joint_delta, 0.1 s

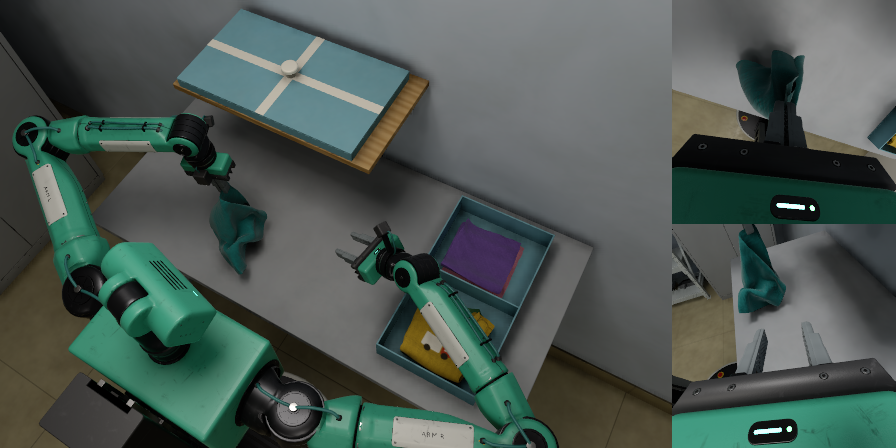R joints 88 70 -84 131 123 -37 -35, 456 -126 267, 14 87 -46, 99 -16 0, 43. L joints 108 59 -89 127 106 -91 -96, 448 226 263, 7 -11 -99, 26 -96 12, 2. Torso joints 584. Base. Camera -51 -509 1452, 39 32 -86, 52 -85 -8

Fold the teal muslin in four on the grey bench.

R490505513494533492467500 L508469524488528492451498 B500500500
